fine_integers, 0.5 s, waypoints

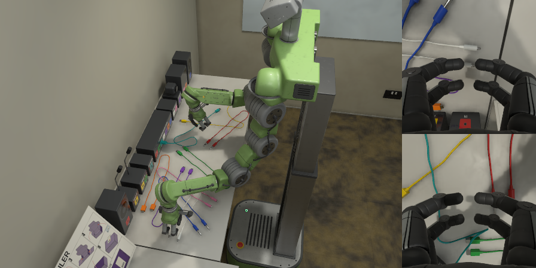R 429 -159 931, -12 -19 -97, -84 55 0, 15, tips 18 -15 131, 18 15 130, -18 15 131, -18 -15 131. L 397 471 924, 0 0 -100, -1 100 0, 14, tips 18 15 131, 18 -15 130, -18 -15 131, -18 15 131. Base. Camera 42 1211 2249, 20 -69 -70, -97 -24 -4
42892,-15938,93086,14011,-25836,1551,1452,1836,-1514,13070,1842,1539,13038,-1842,1511,13073,-1842,-1526,13064,39689,47088,92367,84,-31415,58,1402,1843,1533,13083,1842,-1469,13046,-1842,-1524,13069,-1842,1528,13056,0,0,0

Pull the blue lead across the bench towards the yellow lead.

47563,-3950,93200,23158,-18268,3221,1510,1836,-1507,13070,1842,1570,13085,-1842,1501,13114,-1842,-1594,13093,39722,47113,92342,84,-31409,46,1462,1843,1556,13055,1842,-1541,13041,-1842,-1514,13076,-1842,1581,13017,0,0,-1
